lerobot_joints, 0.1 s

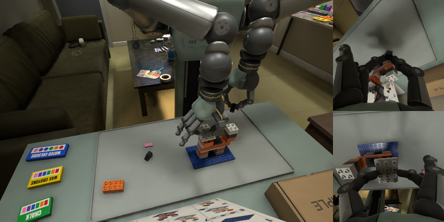R joints 119 14 -118 91 -69 27 -117, 557 -70 136, 1 0 -100, 21 -98 1, 40, tips 0 -32 129, 23 83 143, 0 26 130, -23 81 143. L joints 122 23 -109 115 -69 25 62, 447 61 157, -2 -5 -100, 50 86 -6, 9, tips 0 14 144, 23 -89 140, 0 -12 146, -23 -82 144. Torso joints 628. Base. Camera 937 -195 560, -76 1 -65, 4 100 -3
{"right_j1.pos": 118.9, "right_j2.pos": 14.2, "right_j3.pos": -118.2, "right_j4.pos": 91.4, "right_j5.pos": -68.9, "right_j6.pos": 26.7, "right_j7.pos": -116.9, "right_grip.pos": 32, "right_thumb_x.pos": 0.0, "right_thumb_y.pos": -32.4, "right_thumb_z.pos": 129.1, "right_index_x.pos": 23.0, "right_index_y.pos": 82.8, "right_index_z.pos": 143.0, "right_middle_x.pos": 0.0, "right_middle_y.pos": 25.7, "right_middle_z.pos": 130.2, "right_ring_x.pos": -23.0, "right_ring_y.pos": 81.1, "right_ring_z.pos": 143.2, "left_j1.pos": 121.8, "left_j2.pos": 23.2, "left_j3.pos": -109.0, "left_j4.pos": 115.2, "left_j5.pos": -68.9, "left_j6.pos": 24.8, "left_j7.pos": 62.1, "left_grip.pos": 7, "left_thumb_x.pos": 0.0, "left_thumb_y.pos": 14.1, "left_thumb_z.pos": 143.7, "left_index_x.pos": 23.0, "left_index_y.pos": -88.7, "left_index_z.pos": 140.3, "left_middle_x.pos": 0.0, "left_middle_y.pos": -12.2, "left_middle_z.pos": 145.9, "left_ring_x.pos": -23.0, "left_ring_y.pos": -82.0, "left_ring_z.pos": 143.8, "t1.pos": 627.8, "forward.pos": 0.0, "left.pos": 0.0, "turn_left.pos": 0.0}

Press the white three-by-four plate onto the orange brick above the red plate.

{"right_j1.pos": 118.9, "right_j2.pos": 14.4, "right_j3.pos": -118.3, "right_j4.pos": 91.6, "right_j5.pos": -68.9, "right_j6.pos": 26.6, "right_j7.pos": -117.0, "right_grip.pos": 20, "right_thumb_x.pos": 0.0, "right_thumb_y.pos": -29.4, "right_thumb_z.pos": 128.2, "right_index_x.pos": 23.0, "right_index_y.pos": 82.8, "right_index_z.pos": 143.0, "right_middle_x.pos": 0.0, "right_middle_y.pos": 20.2, "right_middle_z.pos": 128.1, "right_ring_x.pos": -23.0, "right_ring_y.pos": 80.7, "right_ring_z.pos": 143.6, "left_j1.pos": 121.8, "left_j2.pos": 23.2, "left_j3.pos": -109.0, "left_j4.pos": 115.2, "left_j5.pos": -68.9, "left_j6.pos": 24.8, "left_j7.pos": 62.1, "left_grip.pos": 0, "left_thumb_x.pos": 0.0, "left_thumb_y.pos": -8.9, "left_thumb_z.pos": 131.7, "left_index_x.pos": 23.0, "left_index_y.pos": -89.1, "left_index_z.pos": 140.2, "left_middle_x.pos": 0.0, "left_middle_y.pos": 25.7, "left_middle_z.pos": 120.9, "left_ring_x.pos": -23.0, "left_ring_y.pos": -81.7, "left_ring_z.pos": 144.0, "t1.pos": 627.8, "forward.pos": -0.1, "left.pos": 0.0, "turn_left.pos": 0.0}
